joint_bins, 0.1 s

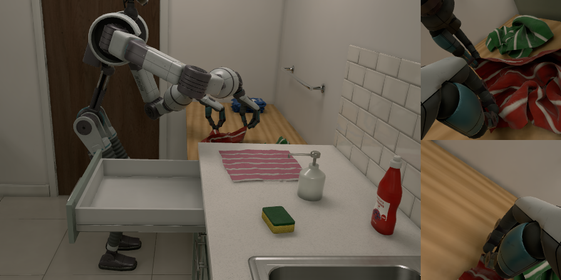R joints 90 42 -90 108 42 -72 75, 708 -101 895, -9 0 -100, 100 -4 -9, 0, tips 22 52 152, 30 70 154, 6 69 153. L joints 36 11 -48 123 -8 -95 42, 541 -85 877, 9 -1 -100, -99 12 -9, 0, tips 22 -53 151, 30 -67 153, 6 -67 153. Torso joints 508. Base. Camera 353 -2085 1503, 8 94 -33, 100 -7 5

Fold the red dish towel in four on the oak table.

127 130 129 128 128 128 128 0 128 128 128 128 128 128 128 128 128 129 127 127 126 129 129 127 0 128 127 128 128 128 128 128 129 128 128 126 129 130
